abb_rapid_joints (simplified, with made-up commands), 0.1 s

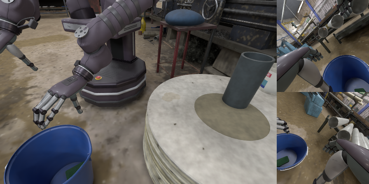R joints -37 62 -14 98 -98 22 120, 657 112 502, 0 0 -100, 100 0 0, 114, tips 15 -24 137, 21 109 141, 4 109 141, -13 110 136, -28 111 118. L joints -117 -67 -127 98 17 -18 -95, 667 329 405, 35 -6 -93, -92 16 -36, 114, tips 15 25 137, 21 -109 141, 4 -109 140, -13 -110 136, -28 -111 118. Torso joints 211. Camera 841 719 747, -72 -39 -58, -47 88 0
T_ROB_R: MoveAbsJ [-36.9,61.8,-14.2,97.9,-98.3,21.5,120.2], v10, fine, tool0;
T_ROB_R: g_MoveTo 114.2;
T_ROB_R: Set_thumb [15.1,-24.4,137.4];
T_ROB_R: Set_index [21.1,109.2,140.6];
T_ROB_R: Set_middle [3.9,109.5,140.5];
T_ROB_R: Set_ring [-12.6,110.0,135.9];
T_ROB_R: Set_little [-28.1,111.1,118.2];
T_ROB_L: MoveAbsJ [-116.9,-66.7,-127.1,97.8,17.3,-18.3,-95.2], v10, fine, tool0;
T_ROB_L: g_MoveTo 114.2;
T_ROB_L: Set_thumb [15.0,24.8,137.0];
T_ROB_L: Set_index [21.0,-109.0,140.9];
T_ROB_L: Set_middle [3.8,-109.0,140.4];
T_ROB_L: Set_ring [-13.0,-110.2,135.8];
T_ROB_L: Set_little [-28.0,-110.8,118.3];
Set_torso [210.7];

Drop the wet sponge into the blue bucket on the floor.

Stop;
